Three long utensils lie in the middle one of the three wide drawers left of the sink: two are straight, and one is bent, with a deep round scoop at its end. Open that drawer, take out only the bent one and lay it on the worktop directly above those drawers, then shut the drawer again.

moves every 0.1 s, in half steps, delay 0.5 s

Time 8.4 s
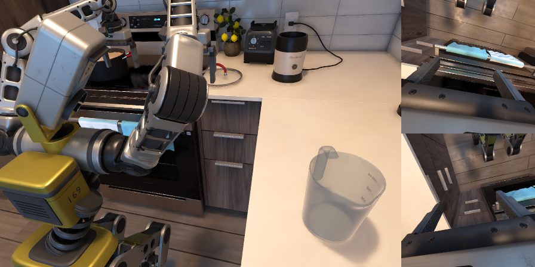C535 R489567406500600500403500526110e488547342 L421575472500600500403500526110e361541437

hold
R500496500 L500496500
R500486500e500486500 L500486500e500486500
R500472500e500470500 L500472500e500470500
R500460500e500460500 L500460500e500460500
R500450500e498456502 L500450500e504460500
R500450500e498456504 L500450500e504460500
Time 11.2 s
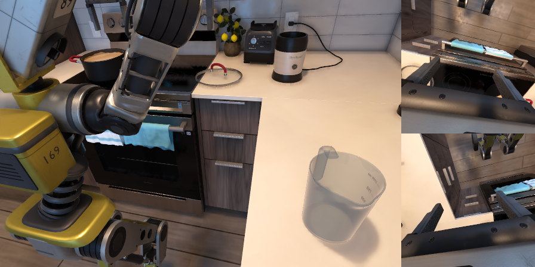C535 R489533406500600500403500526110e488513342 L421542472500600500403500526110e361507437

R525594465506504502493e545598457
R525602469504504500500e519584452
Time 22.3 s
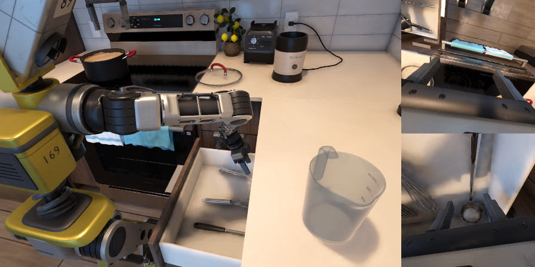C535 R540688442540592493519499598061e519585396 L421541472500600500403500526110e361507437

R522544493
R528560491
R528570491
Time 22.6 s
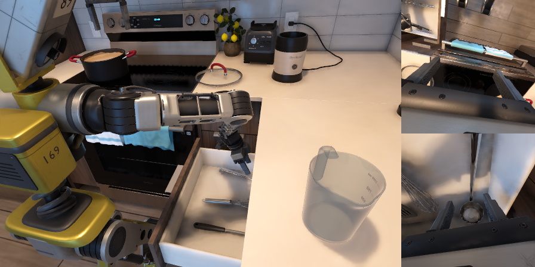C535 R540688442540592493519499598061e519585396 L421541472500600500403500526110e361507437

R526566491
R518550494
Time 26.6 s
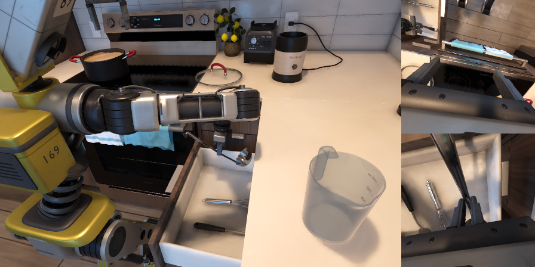C535 R509670450491600502521500598012e523579387 L421541472500600500403500526110e361506437

R488398492501476476500
R494392490501476474500
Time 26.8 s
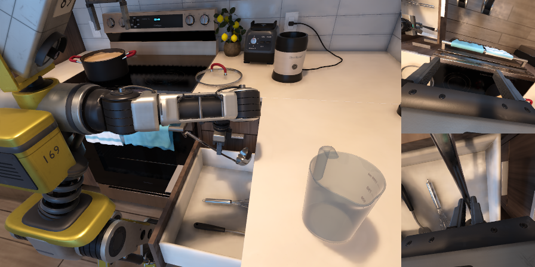C535 R508668450494600502519499598012e523578387 L421542472500600500403500526110e361506437

R502392488501476476500
R514394484501478476500
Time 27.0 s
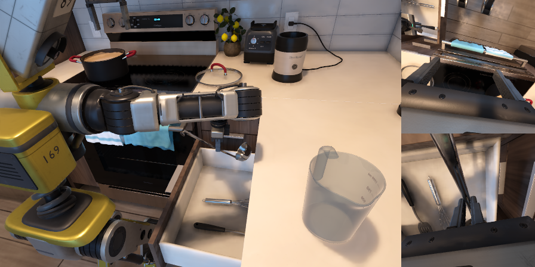C535 R507660449499600503511497599012e524575384 L421542472500600500403500526110e361506437

R524396479501480476500
R539404473501484478500
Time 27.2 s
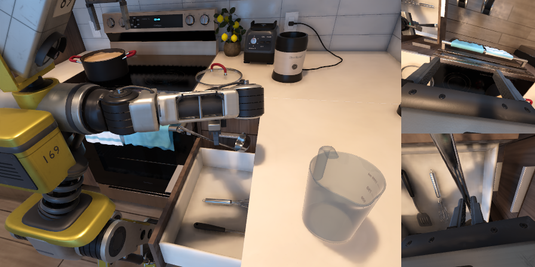C535 R505650448508600504502496600012e524572382 L421541472500600500403500526110e361506437

R555414469502486480500
R569428462502490482500
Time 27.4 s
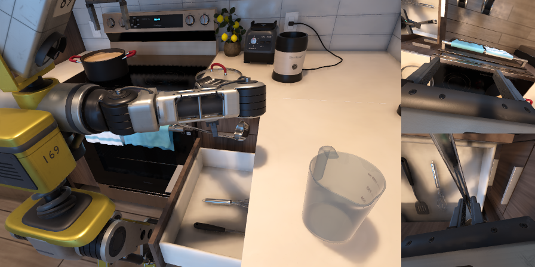C535 R505638447516598506493495600012e525570379 L421542472500600500403500526110e361506437

R581440460502494486500
R591456458500498488500
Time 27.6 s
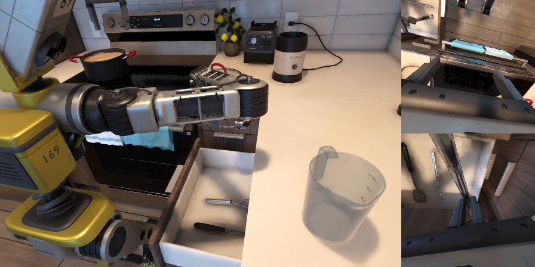C535 R507629446523597508487495599012e525569377 L421542472500600500403500526110e361506437

R597470456500500490500
R599482454e487518442
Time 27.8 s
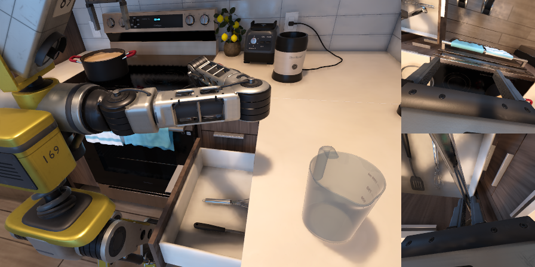C535 R513617442531594511479495598012e525567369 L421542472500600500403500526110e361506437

R599490454500502496500e487522452
R599496456498502496500e489520464 Le500500500
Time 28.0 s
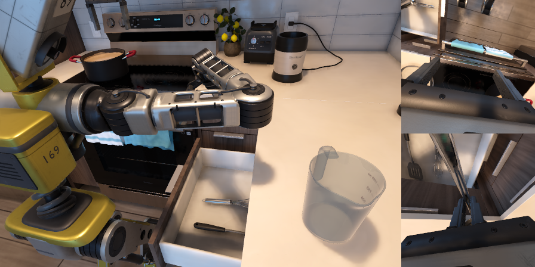C535 R522611437536593513476496597012e524568362 L421542472500600500403500526110e361506437

R601500455
R601504455
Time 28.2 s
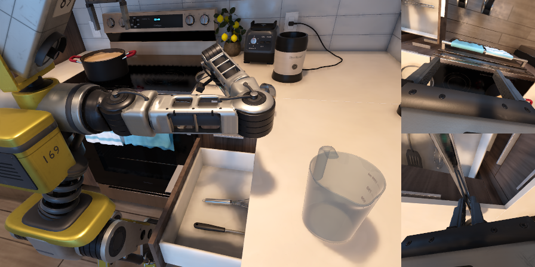C535 R532607433539591513476497597012e523569356 L421542472500600500403500526110e361506437

R599510454498502498500
R599510456
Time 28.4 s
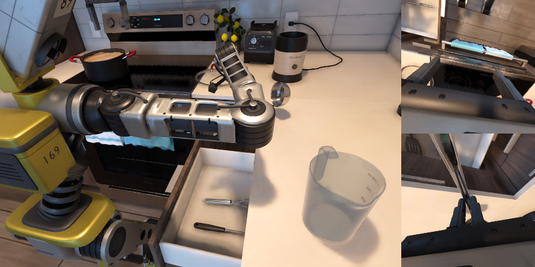C535 R543606428539591513476497597012e522571350 L421542471500600500403500526110e361507437

R599512456498502500500
R595516458
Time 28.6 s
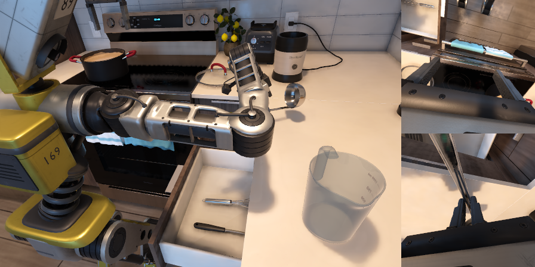C535 R554606423540591512476498597012e521573347 L421541472500600500403500526110e361507437

R587518462
R571524470498500498500
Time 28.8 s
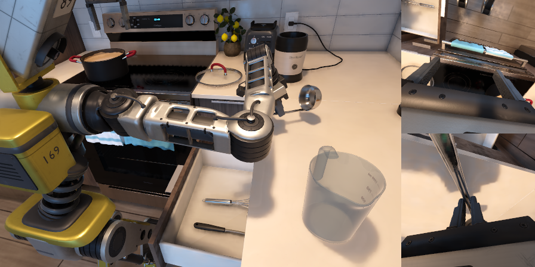C535 R564607418540591511477498597012e520573345 L421542471500600500403500526110e361507437

R551528479
R528528491
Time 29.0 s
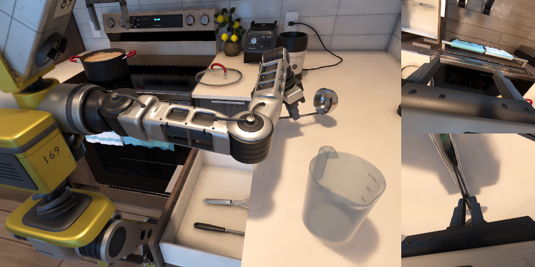C535 R572608414540591511477499597012e520573345 L421542472500600500403500526110e361507437

R510524498500500500500
R502516500
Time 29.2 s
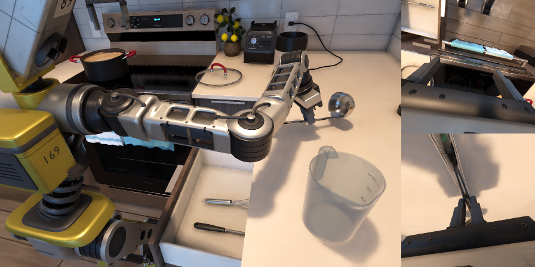C535 R585611409539591510478499597012e520572346 L421542472500600500403500526110e361507437

R500508502
hold
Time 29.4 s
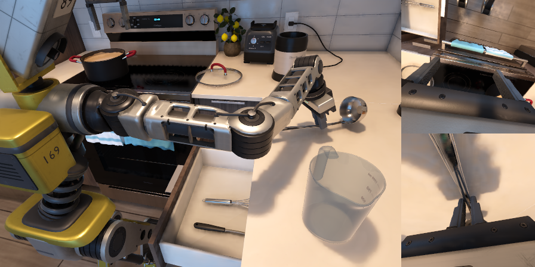C535 R591614406540591509478500597012e521572348 L421541472500600500403500526110e361507437

hold
hold
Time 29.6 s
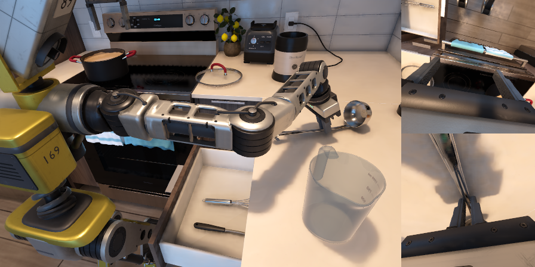C535 R592616405540591509478500597012e521572348 L421541472500600500403500526110e361507437

R500504500500498502524
Re498508502
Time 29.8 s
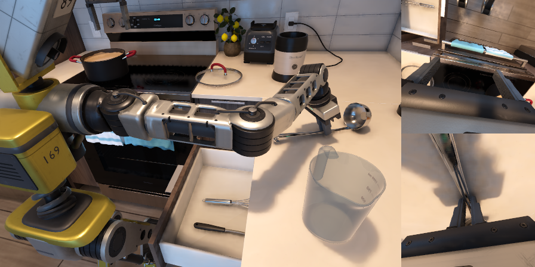C535 R592617406540591509478500597012e521572348 L421541472500600500403500526110e361507437

hold
hold
R498498504500500500500
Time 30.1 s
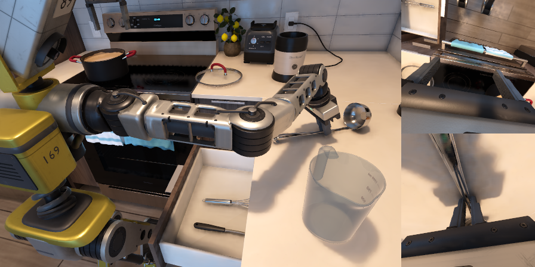C535 R592617406540591509478500598012e521572348 L421541472500600500403500526110e361507437

R496490502
R490474500
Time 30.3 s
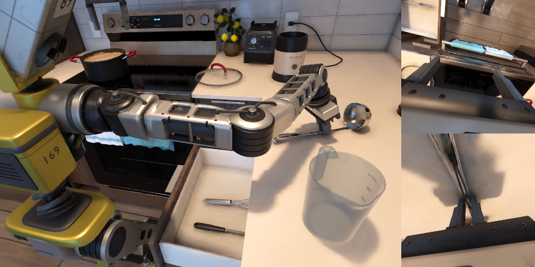C535 R592617405540591509477500597035e521572348 L420541471500600500403500526110e361507437

R480458500500502500500
R462454505498502502500
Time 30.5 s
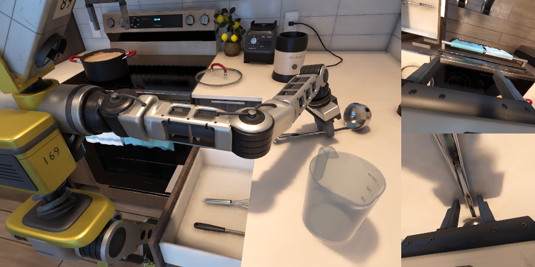C535 R592617405540591510477500597035e521573348 L421541471500600500403500526110e361507437

R442458513496504504500
R425472522494506504500
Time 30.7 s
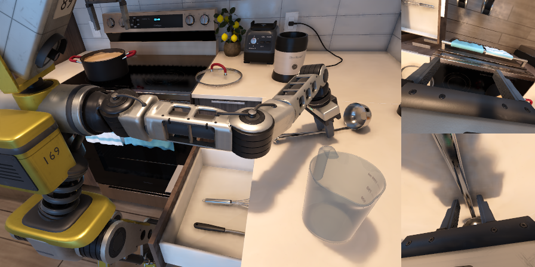C535 R592617406539591510477500597036e521573348 L421542472500600500403500526110e361507437

R407488528494508506500
R397502533494508506500
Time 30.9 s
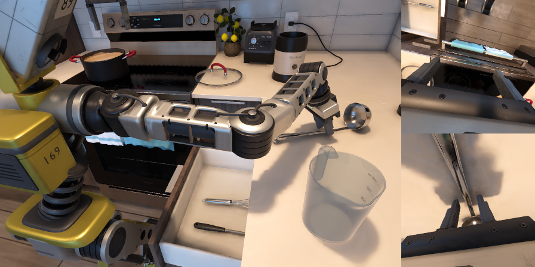C535 R591615406540591510477500597036e521573347 L421542472500600500403500526110e361507437

R393510535494506506500
R393518537494506506496
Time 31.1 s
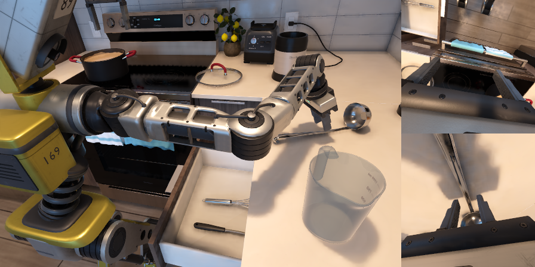C535 R587610406539592509478500597036e521573346 L421541471500600500403500526110e361507437

R395524537494506506500
R395530537494504506493
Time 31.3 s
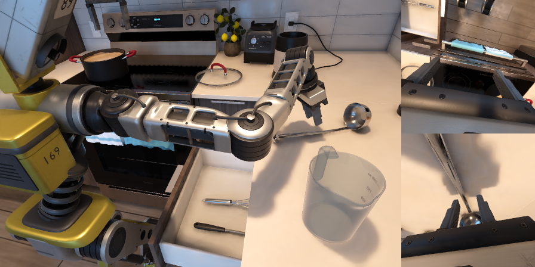C535 R577606409538592506480502598036e520573346 L421541472500600500403500526110e361507437

R395536535496504506500
R397540535498504506495
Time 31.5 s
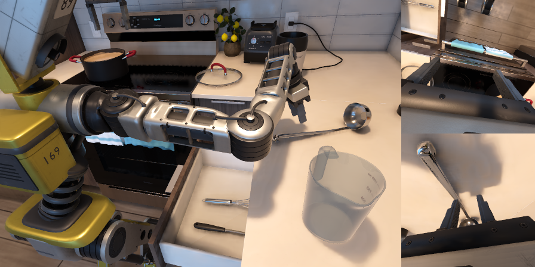C535 R566607412536593503483504598036e520572346 L421541471500600500403500526110e361507437

R401544534498502504500
R403550534498502504496
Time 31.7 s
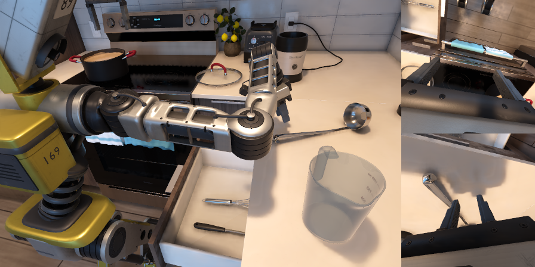C535 R554609416535594500485506599032e521571348 L421541472500600500403500526110e361507437

R405554532498502504500e511488560 Le500498500
R407556530498502504495
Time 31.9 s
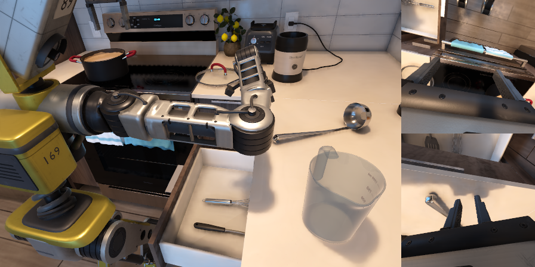C535 R543612420533594498486507599027e522571351 L421542472500600500403500526110e361507437

R407558532
R409564528500500502497
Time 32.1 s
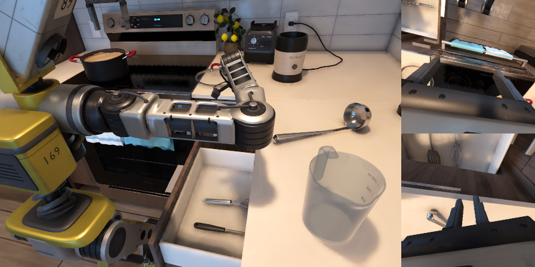C535 R535615423532595497488507599022e523570353 L421541472500600500403500526110e361507437

R413564528500500502500
R413566528
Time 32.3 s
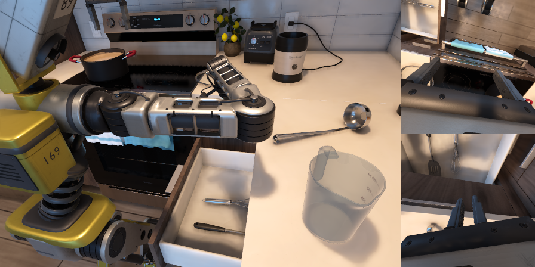C535 R522622427531595495489508599018e524569362 L421541472500600500403500526110e361507437

R413568528500502502500
R415568526
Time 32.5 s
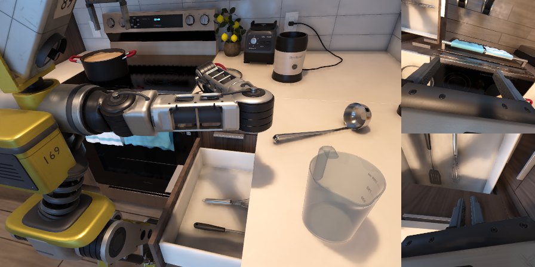C535 R515626430530595495489509599013e525568366 L421541471500600500403500526110e361507437

R415568526502502504500
R417570526
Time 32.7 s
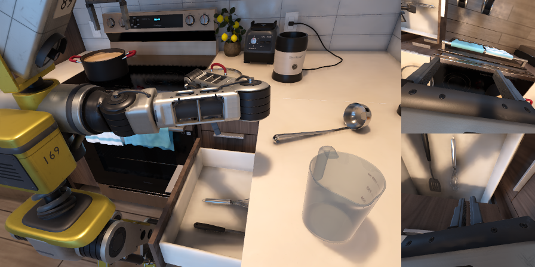C535 R503634433530595494489509599009e525568380 L421542472500600500403500526110e361507437

R419572524500502502500
R428574520500502502500
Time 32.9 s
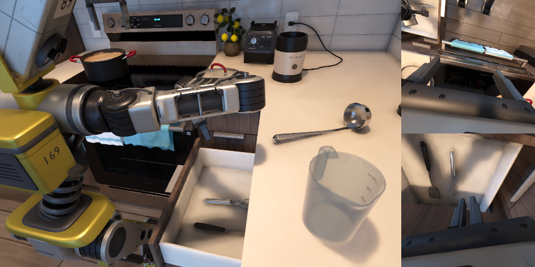C535 R493642437530595494489510599009e523570391 L421541472500600500403500526110e361507437

R444576515
R466572509502502502500
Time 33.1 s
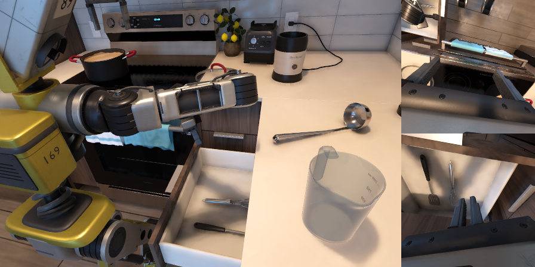C535 R484649439529595494490510599009e519574401 L421541472500600500403500526110e361507437

R488562504e480528514
R504546500500500502500
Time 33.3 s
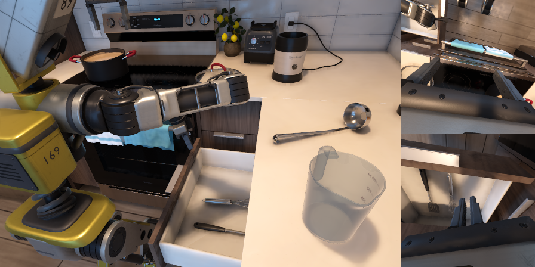C535 R477655441528596494491509599009e517576406 L421541472500600500403500526110e361507437

R508526500
R506512498
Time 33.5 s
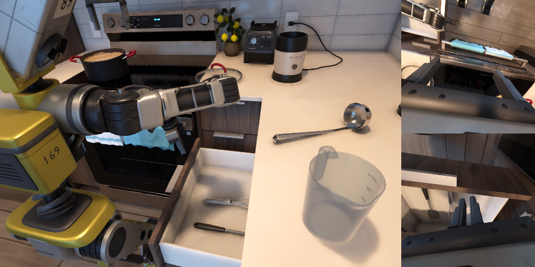C535 R468665444528596493492510599009e509584416 L421542472500600500403500526110e361507437

hold
hold
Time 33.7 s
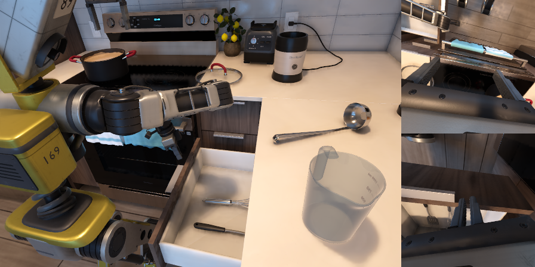C535 R465672445527596493493509599009e506588418 L421541472500600500403500526110e361507437

hold
R502500500
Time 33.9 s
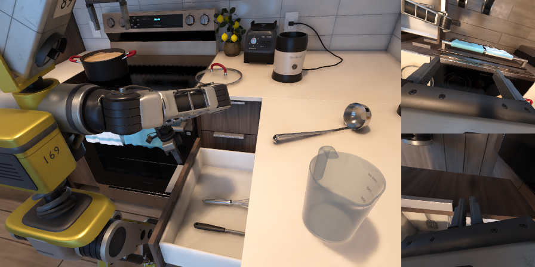C535 R466677445527596493492509599009e506589418 L421541472500600500403500526110e361507437

R504500500
R508500500
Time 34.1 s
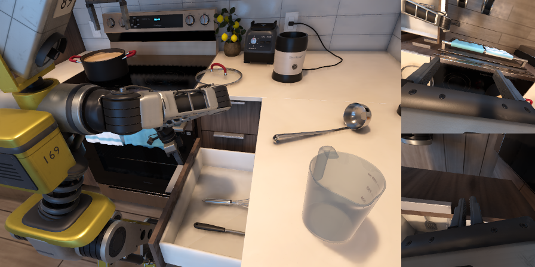C535 R466678444527596493492509599009e506589418 L421542472500600500403500526110e361507437

R512500498
R520500494
R530500491
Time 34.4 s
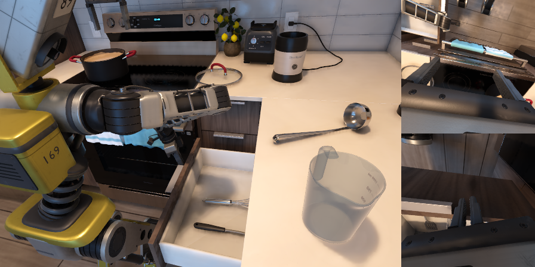C535 R466678444527596493492509599009e506589418 L421541472500600500403500526110e361507437

R546500489500500496500
R566502482498500490500
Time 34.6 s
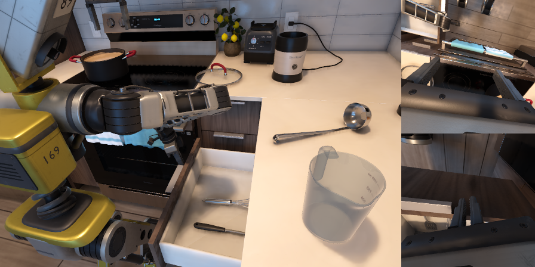C535 R467678444527596493492509599009e507589417 L421541472500600500403500526110e361507437

R581502478496500484500
R595504476494500480500
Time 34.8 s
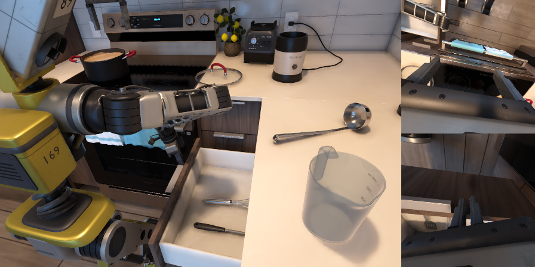C535 R468678444526596493492509599009e508588416 L421541472500600500403500526110e361507437

R605504473493500476500
R611504471493500474500
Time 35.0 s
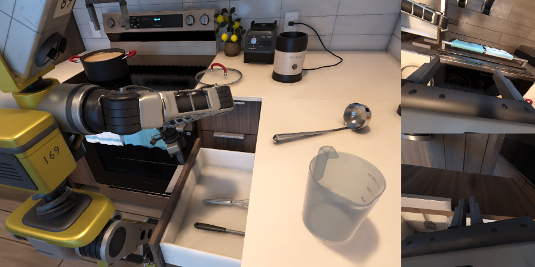C535 R471678443526596493492509599009e510588413 L421542472500600500403500526110e361507437

R611504471493500474500
R611504471493500474500e513490476
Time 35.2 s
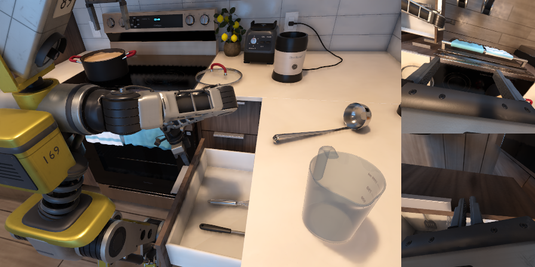C535 R478678441530595493492510599009e513586410 L421541472500600500403500526110e361507437

R609504473493500474500e513496472
R607504473493500474500e513508464
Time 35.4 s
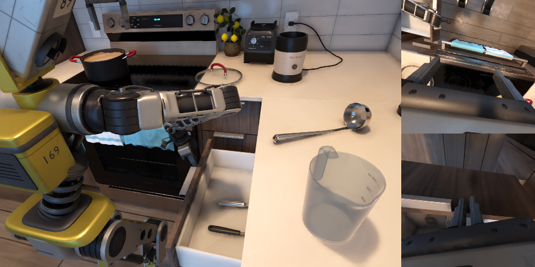C535 R488678439536593491493513599009e515585407 L421541472500600500403500526110e361507437

R603504473493500476500e511508468
R599502476495500478500e507502478
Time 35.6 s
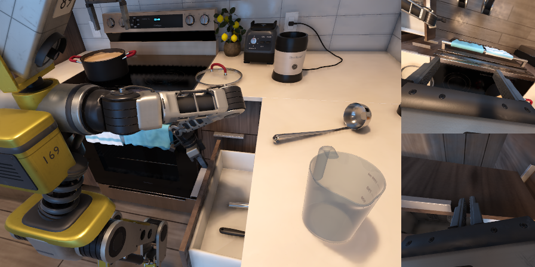C535 R496678436542590489494515599009e516585405 L421541471500600500403500526110e361507437

R587502478498500484500
R574502482498500488500
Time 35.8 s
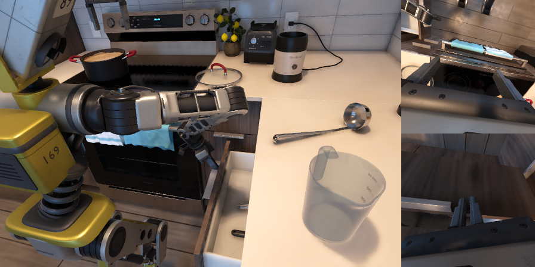C535 R510679433552584486496518598010e518584401 L421541471500600500403500526110e361507437

R556500485
R544500489
